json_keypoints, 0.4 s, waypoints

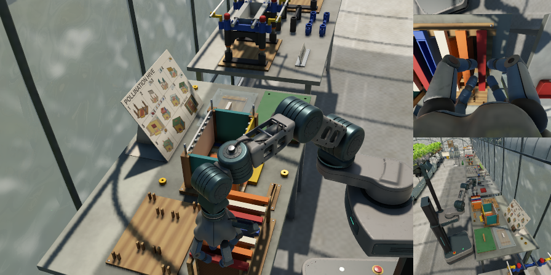R 568 280 145, 0 0 -100, 87 49 0, 37, tips 0 -28 157, 28 0 157, 0 28 157, -28 0 157. Base. Camera 485 931 1061, 10 -77 -62, -99 -7 -7
{"arm": {"points": [568.0, 280.6, 265.5, 542.9, 266.2, 145.5, 592.6, 294.3, 145.4], "thumb": [0.0, -27.8, 157.3], "index": [28.2, 0.0, 157.5], "middle": [0.0, 28.3, 157.4], "ring": [-28.3, 0.0, 157.4]}, "base": [0.0, 0.0, 0.000]}

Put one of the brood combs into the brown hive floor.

{"arm": {"points": [567.6, 280.0, 250.2, 556.7, 273.7, 130.3, 578.2, 285.8, 130.2], "thumb": [0.0, -13.6, 154.6], "index": [11.4, 0.0, 153.7], "middle": [0.0, 11.5, 153.7], "ring": [-11.5, 0.0, 153.7]}}
